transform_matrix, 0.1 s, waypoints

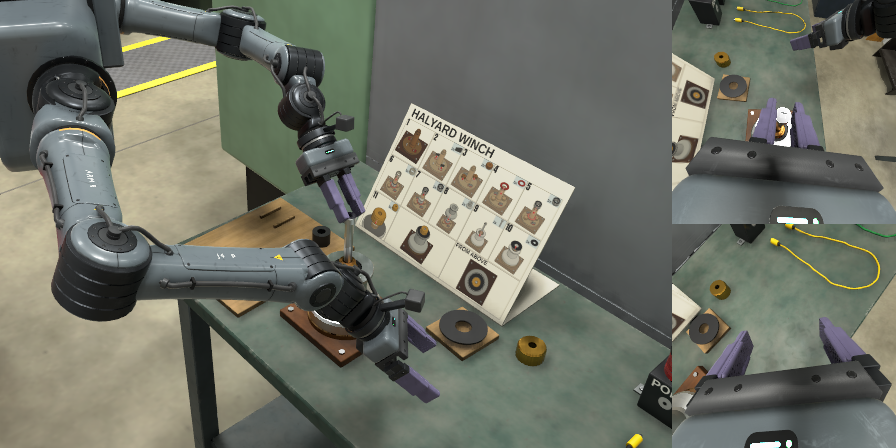R 512 -555 157, 67 -23 -71, -32 -95 0, 94. L 468 -266 261, 24 -73 -64, -95 -31 0, 23. Base. Camera 121 -1312 1050, 24 77 -60, 96 -27 3
right matrix: 0.669 -0.322 0.670 0.512 -0.230 -0.947 -0.225 -0.555 0.707 -0.004 -0.707 0.157; gripper: 0.094
left matrix: 0.196 -0.950 0.244 0.468 -0.606 -0.313 -0.731 -0.266 0.771 -0.004 -0.637 0.261; gripper: 0.023
base: 0.000 0.000 0.000

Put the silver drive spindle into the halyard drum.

right matrix: 0.668 -0.320 0.672 0.512 -0.229 -0.947 -0.223 -0.554 0.708 -0.005 -0.706 0.158
left matrix: 0.202 -0.950 0.239 0.468 -0.606 -0.313 -0.731 -0.266 0.769 0.003 -0.639 0.245; gripper: 0.000
